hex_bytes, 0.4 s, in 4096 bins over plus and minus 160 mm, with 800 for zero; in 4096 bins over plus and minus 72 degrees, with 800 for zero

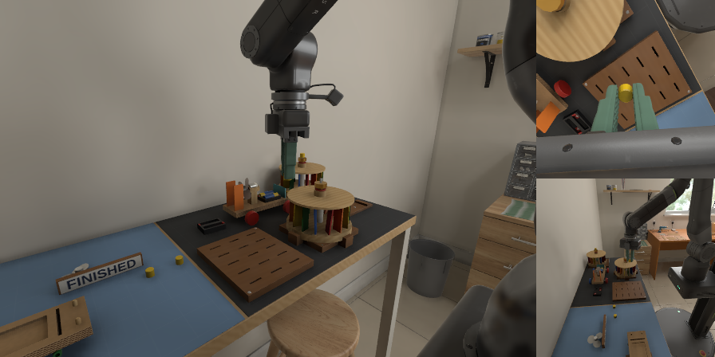R 40 136 523, 0 100 -1, 17 -1 -99, 15. Base. Camera 1117, 0 28 96, 100 0 0

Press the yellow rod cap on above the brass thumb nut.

C204F981A800800800FFF800800800
